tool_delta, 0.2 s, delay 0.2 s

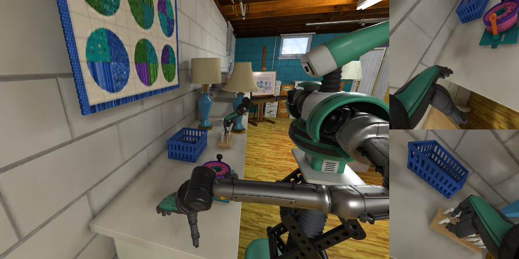R 234 416 1141, 0 100 0, -96 0 28, 7, tips 15 30 124, 15 62 126, 6 43 74, -10 40 66, -21 39 59. L -36 412 371, -1 100 -1, 56 -1 -83, 96, tips 15 17 120, 21 -111 122, 4 -112 123, -12 -112 118, -28 -109 99. Base. Camera 548, 0 34 94, 100 1 0

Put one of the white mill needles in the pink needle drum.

R502502518500500500501t500500500i500501500m500500500r500500500l500500500 L500500500t500500500m501500500r500500500l500500500 B500500500
